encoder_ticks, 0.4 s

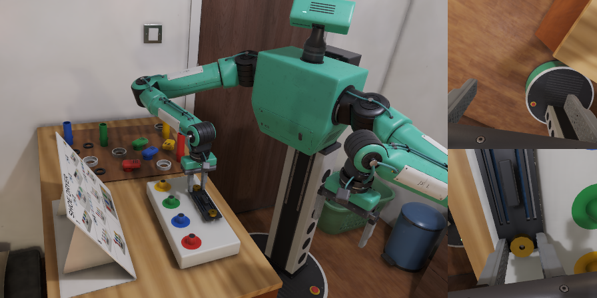R joints 69 38 -88 124 71 -91 15, 428 -115 88, -1 -1 -100, 94 -34 0, 35. L joints 60 73 -43 121 92 -110 45, 453 398 280, 0 0 -100, 0 -100 0, 110. Torso joints 676. Base. Camera 1152 627 833, -65 -58 -49, -70 70 11
2838,2483,1050,3455,2856,1016,2218,35,2734,2878,1556,3426,3095,796,2560,110,676,0,0,2048

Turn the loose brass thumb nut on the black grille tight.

2839,2482,1049,3457,2853,1015,2213,29,2734,2878,1556,3426,3095,796,2560,110,676,0,0,2048
